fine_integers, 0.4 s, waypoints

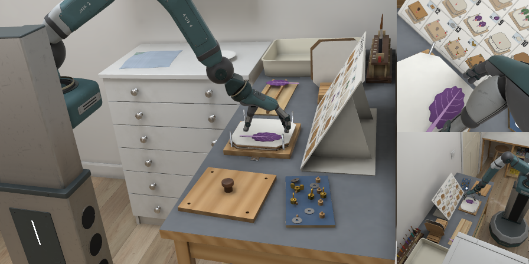R 298 -528 68, 14 4 -99, 19 -98 -1, 96, tips 15 -12 123, 21 106 124, 4 106 125. Base. Camera -961 -851 711, 83 35 -44, 34 -93 -12
29781,-52823,6803,-30961,-2910,-2278,9600,1510,-1170,12317,2126,10579,12409,402,10646,12530,0,0,0

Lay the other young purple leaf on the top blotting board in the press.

29730,-52707,10796,-30934,-2932,-2301,9600,1517,-1195,12330,2116,10648,12410,409,10668,12527,14,0,-1
